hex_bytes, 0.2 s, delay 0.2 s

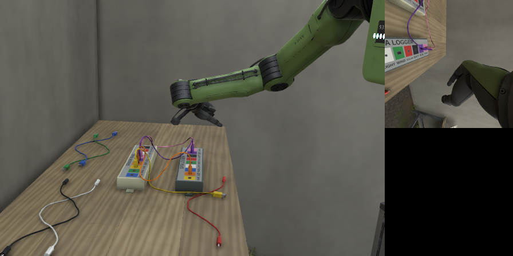R 99 337 1294, 79 57 22, -24 -5 97, 17, tips 15 25 125, 15 69 126, 7 44 74, -10 40 66. Base. Camera 543, 1 27 96, 100 -4 0

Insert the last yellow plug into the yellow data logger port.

81278F801A5781688AD3A800800800800800800800800800800800800800800800
